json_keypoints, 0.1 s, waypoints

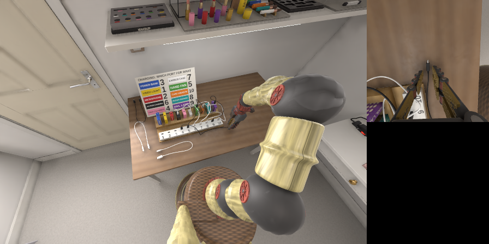R 481 -152 37, -1 0 -100, -98 -19 1, 27. Base. Camera 44 190 818, 51 0 -86, 1 -100 0
{"arm": {"points": [482.2, -152.6, 157.0, 503.7, -147.7, 36.7, 457.9, -156.5, 37.3]}, "base": [0.0, 0.0, 0.000]}

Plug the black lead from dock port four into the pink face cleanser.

{"arm": {"points": [481.0, -151.9, 137.7, 502.6, -147.6, 17.4, 456.8, -156.2, 17.9]}, "base": [0.3, -0.2, 0.000]}
